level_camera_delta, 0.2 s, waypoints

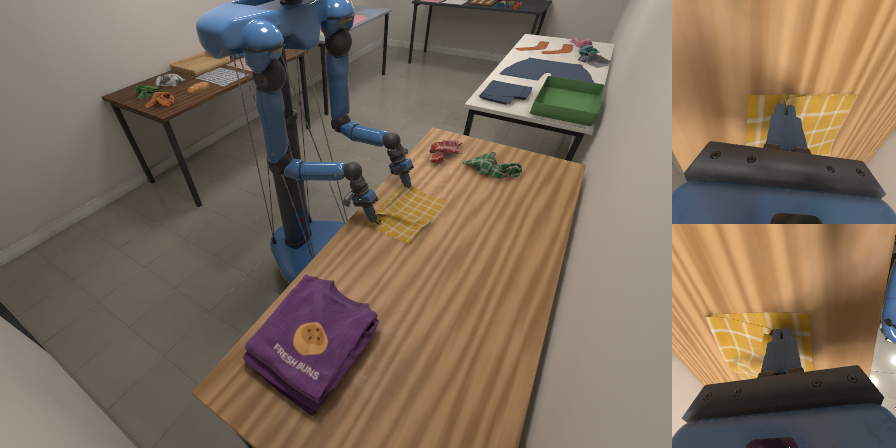R 119 971 1064, 36 90 -25, -72 44 54, 2. L 299 970 1285, 37 90 -25, 71 -45 -54, 3. Base. Camera 1798, -3 68 73, 100 4 0

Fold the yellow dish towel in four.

R499502500500500500498 L499502501500500500497 B500500500
